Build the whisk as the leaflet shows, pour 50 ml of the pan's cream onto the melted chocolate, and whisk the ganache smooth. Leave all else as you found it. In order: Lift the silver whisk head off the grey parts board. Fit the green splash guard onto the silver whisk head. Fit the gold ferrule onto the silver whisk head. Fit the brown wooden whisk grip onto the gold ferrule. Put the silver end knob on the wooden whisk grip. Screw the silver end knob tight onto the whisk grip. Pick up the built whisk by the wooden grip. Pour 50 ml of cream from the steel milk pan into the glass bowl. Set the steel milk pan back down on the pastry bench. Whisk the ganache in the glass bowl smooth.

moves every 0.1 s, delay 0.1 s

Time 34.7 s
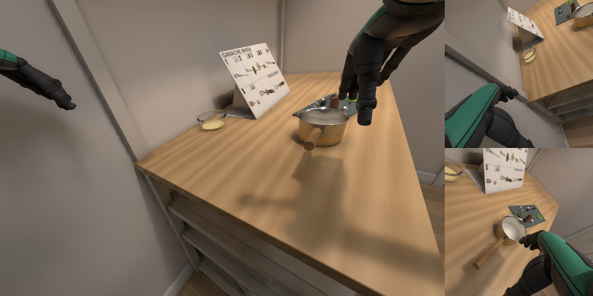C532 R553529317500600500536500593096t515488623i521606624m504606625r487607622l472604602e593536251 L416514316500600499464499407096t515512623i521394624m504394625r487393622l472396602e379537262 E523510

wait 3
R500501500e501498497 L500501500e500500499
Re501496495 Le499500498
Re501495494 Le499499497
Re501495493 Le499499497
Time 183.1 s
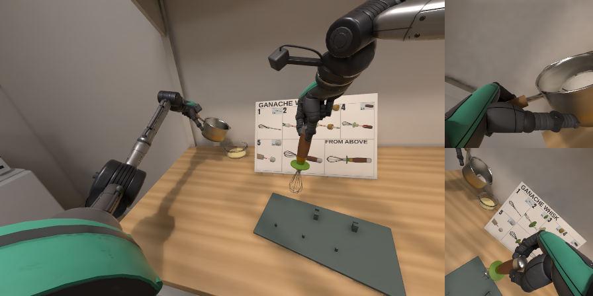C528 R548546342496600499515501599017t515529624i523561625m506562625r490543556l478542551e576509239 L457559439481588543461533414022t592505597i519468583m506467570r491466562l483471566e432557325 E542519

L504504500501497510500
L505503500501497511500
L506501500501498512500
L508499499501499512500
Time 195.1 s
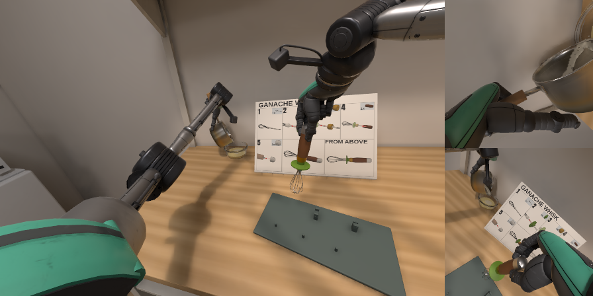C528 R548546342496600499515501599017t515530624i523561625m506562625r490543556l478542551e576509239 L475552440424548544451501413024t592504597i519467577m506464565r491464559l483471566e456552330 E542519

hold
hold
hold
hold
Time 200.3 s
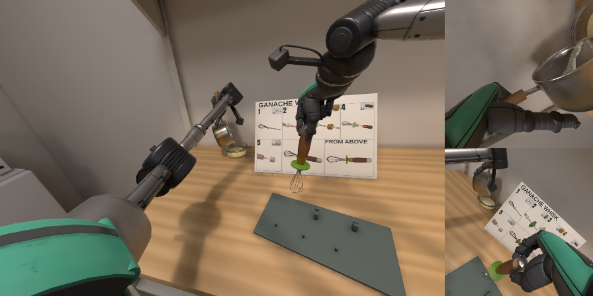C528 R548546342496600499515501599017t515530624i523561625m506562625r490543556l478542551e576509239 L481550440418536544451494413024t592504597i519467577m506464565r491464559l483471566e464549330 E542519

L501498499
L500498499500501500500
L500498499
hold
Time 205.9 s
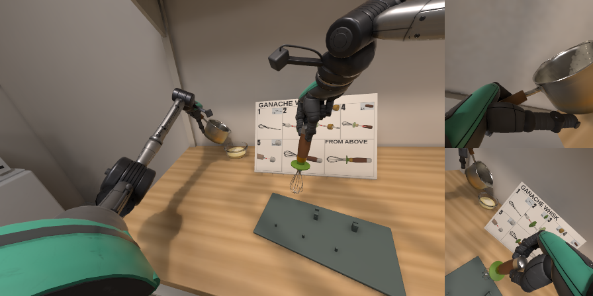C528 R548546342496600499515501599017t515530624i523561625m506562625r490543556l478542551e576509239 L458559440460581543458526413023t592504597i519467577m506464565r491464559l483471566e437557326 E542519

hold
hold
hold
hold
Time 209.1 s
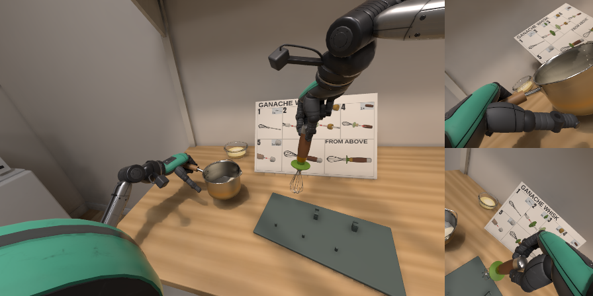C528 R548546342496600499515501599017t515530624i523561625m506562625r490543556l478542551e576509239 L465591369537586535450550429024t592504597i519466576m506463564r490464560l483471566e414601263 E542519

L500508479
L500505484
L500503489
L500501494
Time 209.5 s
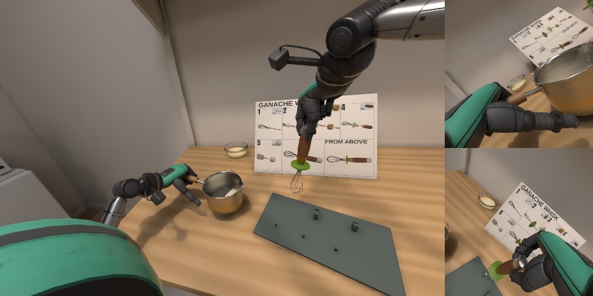C528 R548546342496600499515501599017t515530624i523561625m506562625r490543556l478542551e576509240 L465594361537586534450550429024t592504597i519466576m506463564r490464560l483471566e415602256 E542519

L500500498
hold
hold
hold
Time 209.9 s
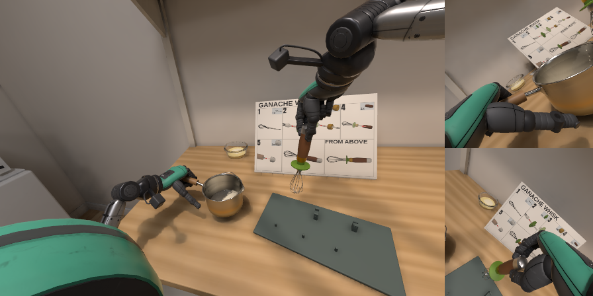C528 R548546342496600499515501599017t515530624i523561625m506562625r490543556l478542551e576509239 L465595360537586534450549429024t592504597i519466576m506463564r490464560l483471566e415602255 E542519

hold
L500499499
L500500500
hold
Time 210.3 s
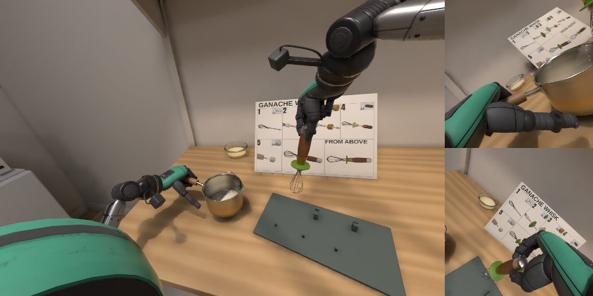C528 R548546342496600500515501599017t515530624i523561625m506562625r490543556l478542551e576509239 L465595360538586534450549429024t592504597i519466576m506463564r490464560l483471566e415602255 E542519

hold
hold
hold
hold
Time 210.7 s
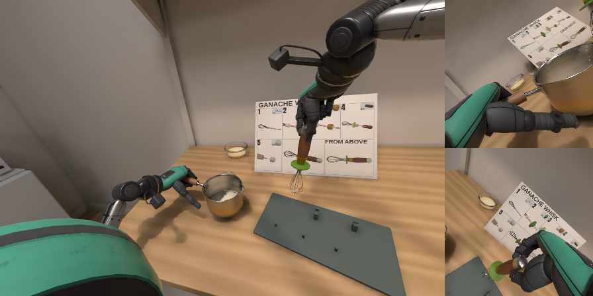C528 R548546342496600500515501599017t515530624i523561625m506562625r490543556l478542551e576509239 L465595360538586534450549429024t592504597i519466576m506463564r490464560l483471566e415602255 E542519

hold
hold
hold
hold
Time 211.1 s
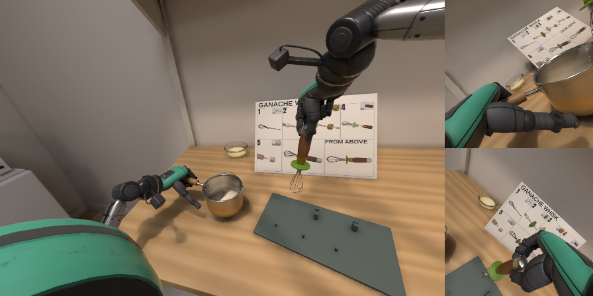C528 R548546342496600500515501599017t515530624i523561625m506562625r490543556l478542551e576509239 L465595360537586534450549429024t592504597i519466576m506463564r490464560l483471566e415602255 E542519

hold
hold
hold
hold
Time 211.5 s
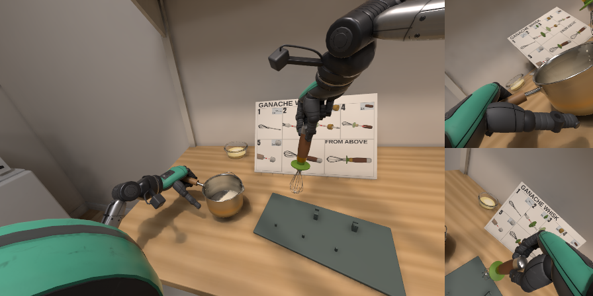C528 R548546342496600500515501599017t515530624i523561625m506562625r490543556l478542551e576509239 L465595360537586534450549429024t592504597i519466576m506463564r490464560l483471566e415602255 E542519

hold
hold
L500502499500500500500
L499505498501501501500
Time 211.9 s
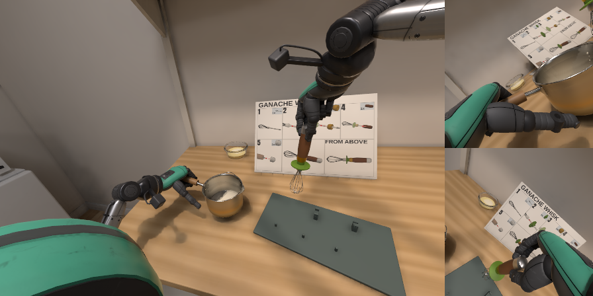C528 R548546342496600500515501599017t515530624i523561625m506562625r490543556l478542551e576509239 L465595360537586534450549429024t592504597i519466576m506463564r490464560l483471566e415602255 E542519

L499509498501502501500
L499511498501502501500
L500511498501501501500
L500509498501501501500
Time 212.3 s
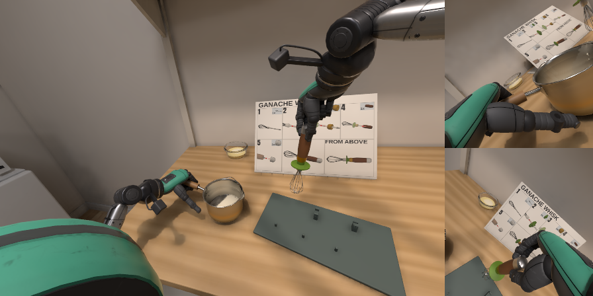C528 R548546342496600500515501599017t515530624i523561625m506562625r490543556l478542551e576509239 L464600360536587535447549431024t592504597i519466576m506463564r490464560l483471566e415602252 E542519

L500507499
L500506499
L500505499
L499503499
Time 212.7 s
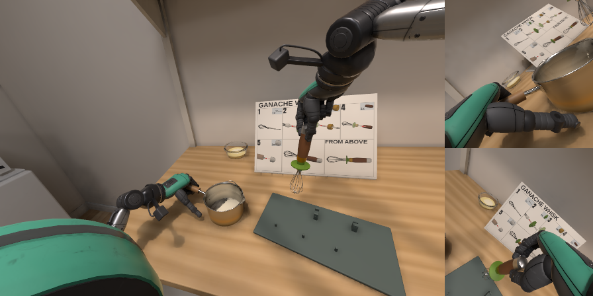C528 R548546342496600500515501599017t515530624i523561625m506562625r490543556l478542551e576509240 L465603360536587535446550432025t592504597i519466575m506463564r490464560l483471566e416603251 E542519

L500503499
L500502500
hold
hold
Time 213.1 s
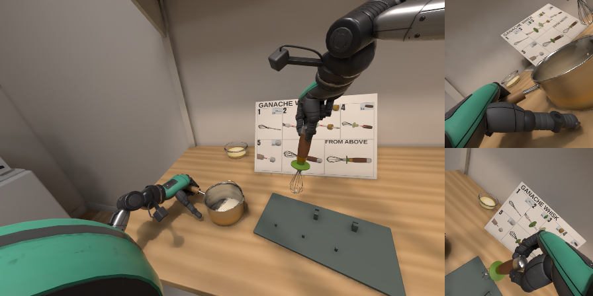C528 R548546342496600500515501599017t515530624i523561625m506562625r490543556l478542551e576509240 L465604360536587535446550432025t592504597i519466575m506463563r489464560l483471566e416603251 E542519

hold
Lt498501502i500501502m500500503r501500502l502500502
L500501500501500501500t468506519i501490533m499488542r500493538l496487533
Lt435500527i502463549m498453561r498451562l490470542
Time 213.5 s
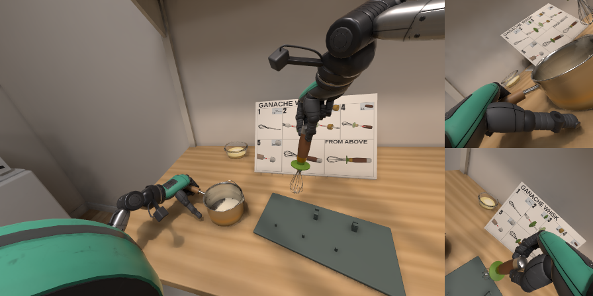C528 R548546342496600500515501599017t515530624i523561625m506562625r490543556l478542551e576509240 L464604360536587535446550432025t590506599i519467578m506464566r490464562l482472569e416603251 E542519

Lt431494521m498451550l492468532
Ll495478511
Lt460495505
Lt479496500i500498501
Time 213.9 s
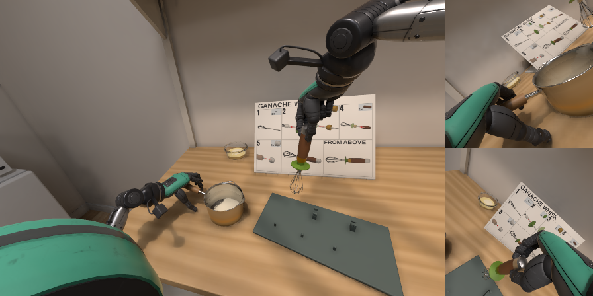C528 R548546343496600500515501599017t515530624i523561625m506562625r490543556l478542551e575510241 L465602360535587534446548431055t532494625i521430625m504417625r488416622l472440609e415602254 E542519

L499511504t486507500i500487501m500501500l500476500
Lt489502499i500487500m499500500
Lt489506499m499500500l500485500
Lt488506499m500499500l501493499
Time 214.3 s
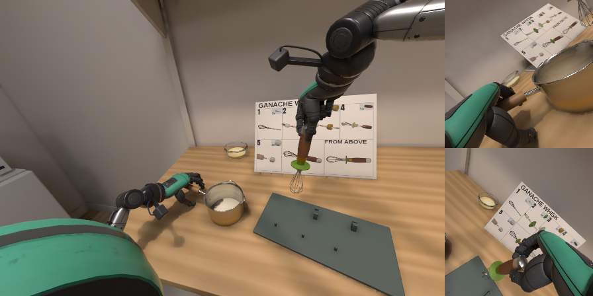C528 R548546343496600500515501599017t515530624i523561625m506562625r490543556l478542551e575510240 L465603360535587534446549432053t523486624i521418626m504416625r488415622l472418610e415602252 E542519

L499506503501500500500t488508500
L499505503500499501500t488510500
L500503503498497504500t488512500
L501501503495495508500t488513499
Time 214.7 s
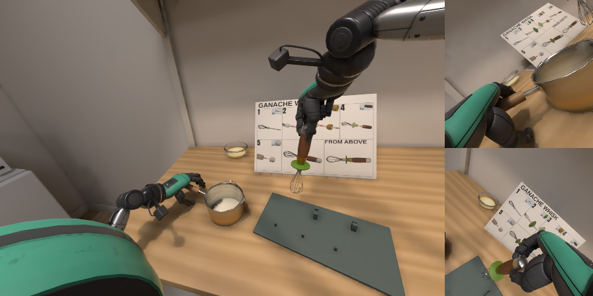C528 R548546342496600500515501599017t515530624i523561625m506562625r490543556l478542551e575510240 L465603360533588534446547430053t517484624i521416625m504415625r488415622l473413609e415602253 E542519

R502500500500501500500 L501499502492493510500t491514499
R507499497500502499500 L501496501491492512500t495513499
R512498494501504498500 L502493500491492512500t499509500
R515497493501505497500 L503491500491492512500t505498501
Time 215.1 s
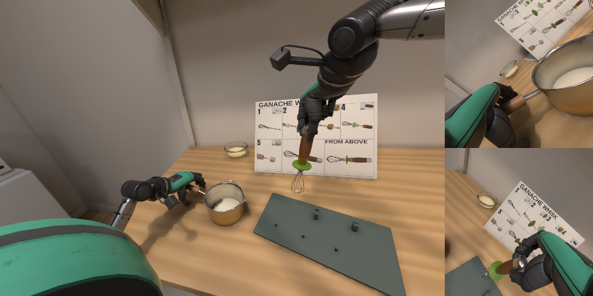C528 R550546341497600500517501599017t515530624i523561625m506562625r490543556l478542551e577509238 L465602359516596525448529420067t507498623i521416625m504415625r488415622l473413609e412600262 E542519

R517498492501506497500 L502493500493493510500t508493501
R520498491501507496500 L501495501495495507500t507492501
R523498489501508496500 L501497500
R526497488502508495500e508490486 L500498500499499501500
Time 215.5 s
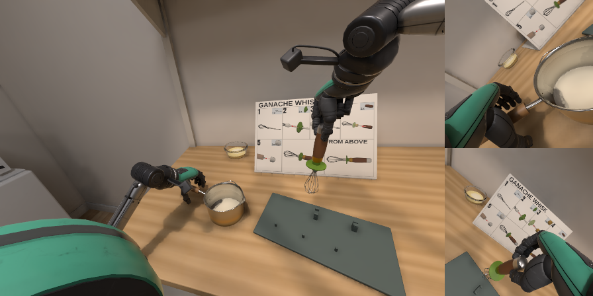C528 R558545338502600502527497596017t515530624i523561625m506562625r490543556l478542551e581506233 L465600359501599516452514413061t514492624i521416625m504415625r488415622l473413609e409597271 E542519

R528498487502509495500e507489485 L500498499
R529496487502510494500 L500497499
R529497487502510494500 L499492499
R529497487501510495500 L497484498
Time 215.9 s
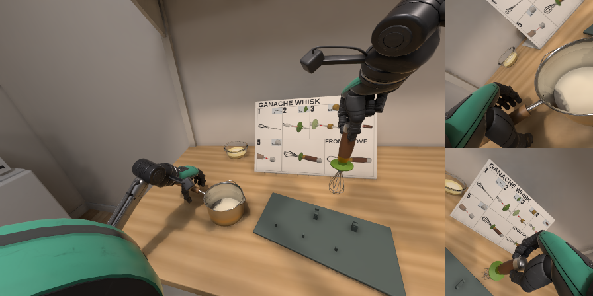C528 R571544333511599504540492591017t515530624i523561625m506562625r490543556l478542551e584502227 L465599359501599515453514413060t515491625i521416625m504415625r488415622l473413609e409596272 E542519

R528497487501509495500 L496476497
R527497488502509494500 L495470496
R526498488502509495500e503493489 L493467497
R524498489501508495500 L490467497500500500500
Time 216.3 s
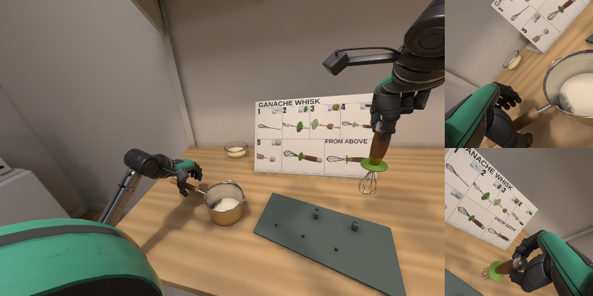C528 R583543327519598505551486585017t515530624i523561625m506562625r490543556l478542551e587500222 L462588358501599516453514413060t515491625i521416625m504415625r488415622l473413609e408593277 E542519

R521497491501507496500 L483467499
R517498492501506497500 L474468501
R515498493501505497500 L471472503
R512498495501504497500 L474479503
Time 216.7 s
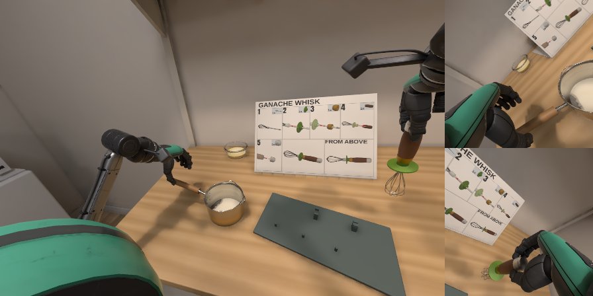C528 R592542324524597505559482579017t515530624i523561625m506562625r490543556l478542551e588499219 L454574358501599516453514413060t515491625i521416625m504415625r488415622l473413609e407590283 E542519

R507499497500503498500 L482487502500500500500
L492494501
R500500499
hold
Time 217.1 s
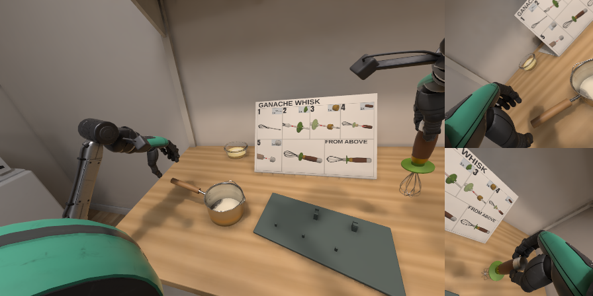C528 R595542323526596504561480577017t515530624i523561625m506562625r490543556l478542551e589499219 L447570359501599516453514413060t515491625i521416625m504415625r488415622l473413609e407589284 E542519

hold
hold
hold
R500500501
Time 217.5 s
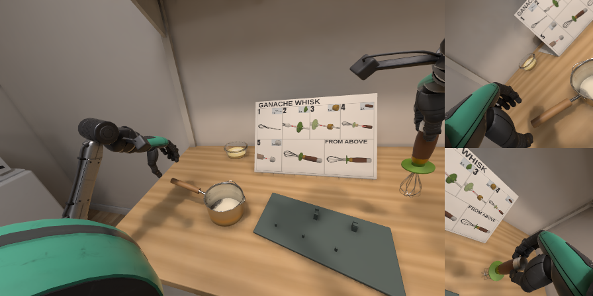C528 R595542322526596504561480577017t515530624i523561625m506562625r490543556l478542551e589499218 L448570359501599516453514413060t515491625i521416625m504415625r488415622l473413609e407589284 E542519

hold
hold
hold
R499499499
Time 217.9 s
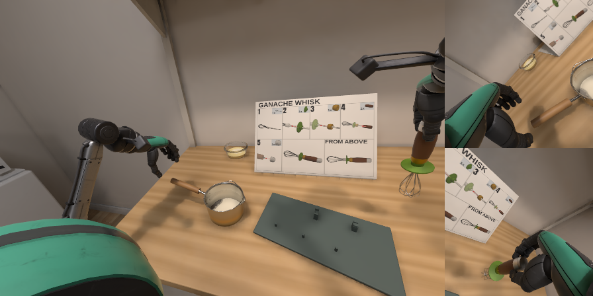C528 R595542323526596504561480577017t515530624i523561625m506562625r490543556l478542551e588499219 L448570359501599516453514413060t515491625i521416625m504415625r488415622l473413609e407589284 E542519

B500502506
B500505515
B499508524
B499511533
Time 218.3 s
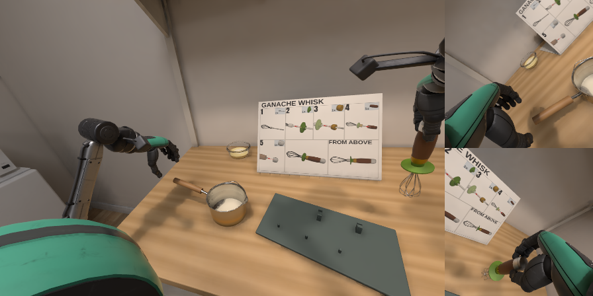C528 R595542323526596504561480577017t515530624i523561625m506562625r490543556l478542551e587499220 L447570359500599516453514413060t515491625i521416625m504415625r488415622l473413609e405589284 E542519

B499515542
B499518551
B498520558
B497521565
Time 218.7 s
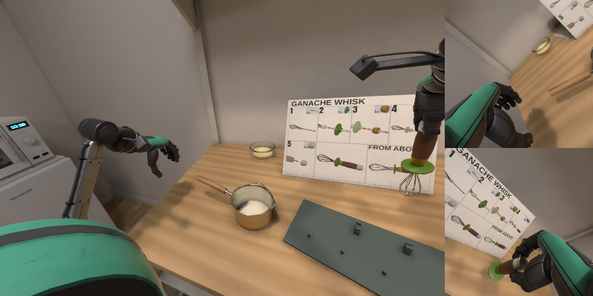C528 R595542323526596504561480577017t515530624i523561625m506562625r490543556l478542551e587499222 L448570359500599516453514413060t515491625i521416625m504415625r488415622l473413609e404589283 E542519

B497523570
B497525574
B497527578
B497527580
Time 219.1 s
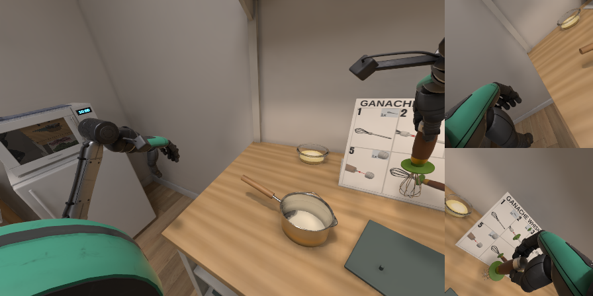C528 R595542323526596504561480577017t515530624i523561625m506562625r490543556l478542551e587499223 L448570359500599516453514413060t515491625i521416625m504415625r488415622l473413609e403589283 E542519

B497527581
B497527581
B497527579
B497526576
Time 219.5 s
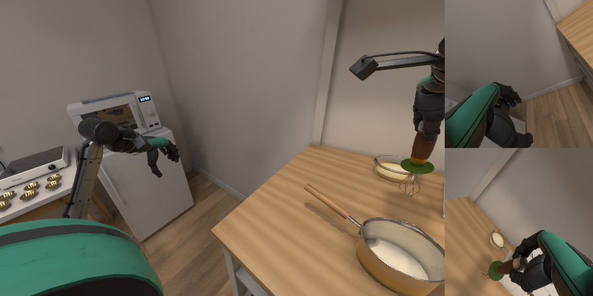C528 R595542323526596504561480577017t515530624i523561625m506562625r490543556l478542551e587499222 L448570359501599516453514413060t515491625i521416625m504415625r488415622l473413609e404589283 E542519

B497524572
B498522567
B498521560
B498519553
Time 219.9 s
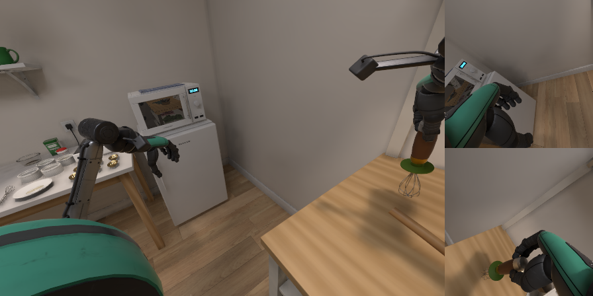C528 R595542323526596504561480577017t515530624i523561625m506562625r490543556l478542551e588499221 L448570359501599516453514413060t515491625i521416625m504415625r488415622l473413609e405589283 E542519

B499515546
B499512537
B499510528
B500506518
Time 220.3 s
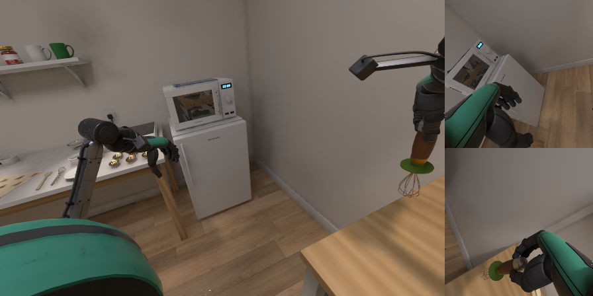C528 R595542323526596504561480577017t515530624i523561625m506562625r490543556l478542551e588499220 L448570359501599516453514413060t515491625i521416625m504415625r488415622l473413609e406589283 E542519

B500502508
hold
hold
hold
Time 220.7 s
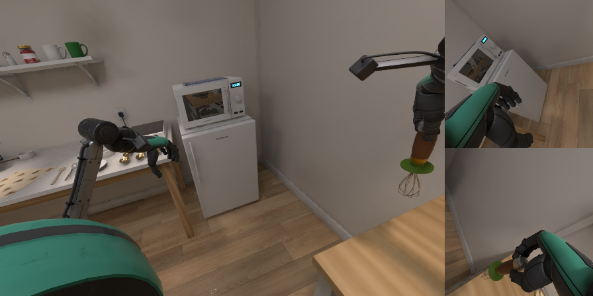C528 R595542323526596504561480577017t515530624i523561625m506562625r490543556l478542551e588499219 L448570359501599516453514413060t515491625i521416625m504415625r488415622l473413609e407589284 E542519

hold
hold
E494500
E475499
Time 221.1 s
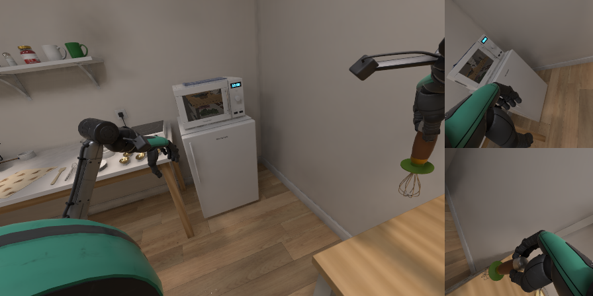C528 R595542323526596504561480577017t515530624i523561625m506562625r490543556l478542551e589499219 L447570359501599516453514413060t515491625i521416625m504415625r488415622l473413609e407589284 E542519

E446499
E414499
E384499
E362498
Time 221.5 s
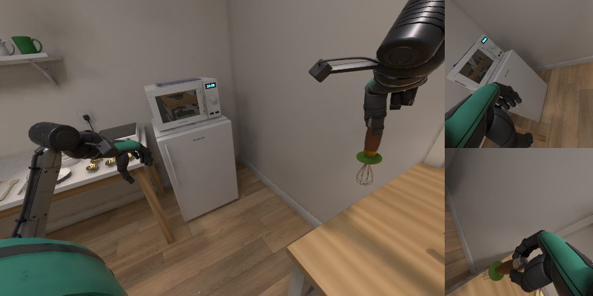C529 R569542342525596510541480589017t515530624i523561625m506562625r490543556l478542551e588499240 L417569341497599515475514404060t515491625i521416625m504415625r488415622l473413609e396588259 E528519

E348498
E344498
E350498
E365498
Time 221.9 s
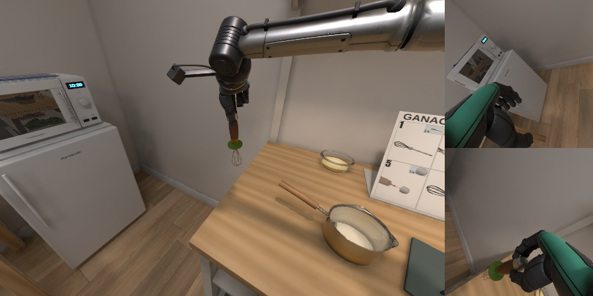C530 R486541359514596523479480596017t515530624i523561625m506562625r490543556l478542551e562498288 L365568268488599510537514408060t515491625i521416625m504415625r488415622l473413609e396587189 E491518

E389498
E420499
E454499
hold
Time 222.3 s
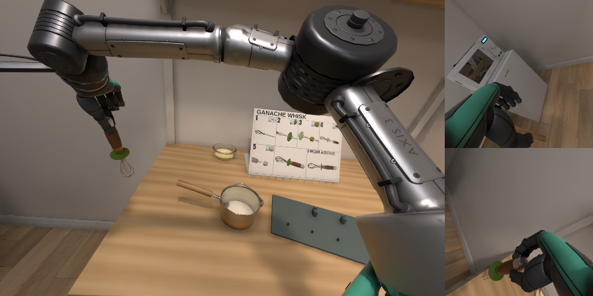C527 R429542338502596527439480577017t515530624i523561625m506562625r490543556l478542551e528499308 L360569202485599504574514434060t515491625i521416625m504415625r488415622l473413609e424588146 E464518

hold
hold
hold
hold
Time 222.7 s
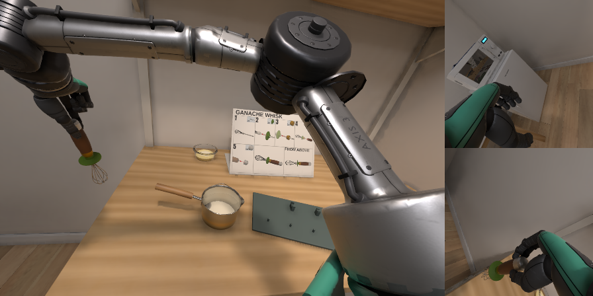C527 R424542334501596527436480574017t515530624i523561625m506562625r490543556l478542551e525499309 L361569196485599503577514438060t515491625i521416625m504415625r488415622l473413609e427589142 E462518

hold
R507500509500501500500
R515500519
R523500529500502501500
